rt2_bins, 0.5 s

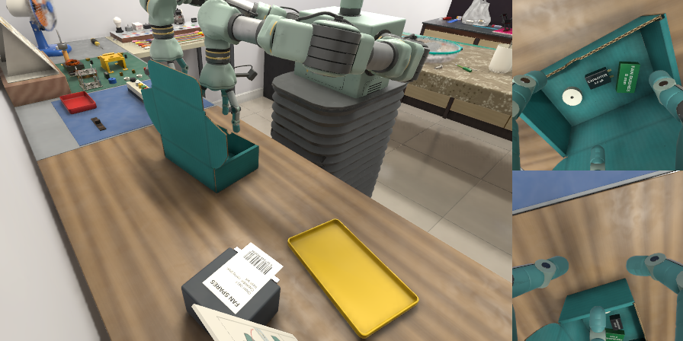R 514 -261 151, 0 0 -100, -74 67 0, 65, tips 0 -40 143, 35 20 143, -35 21 143. L 494 -20 136, 7 1 -100, -19 98 0, 115, tips 0 66 150, 57 -33 150, -57 -33 150. Base. Camera 874 622 512, -50 -63 -60, -79 62 1

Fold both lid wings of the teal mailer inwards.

0 128 128 128 128 128 128 138 128 128 128 128 128 128 128 128 128 128 128 128 128 128 128 0 128 133 126 131 126 127 125 126 127 128 128 128
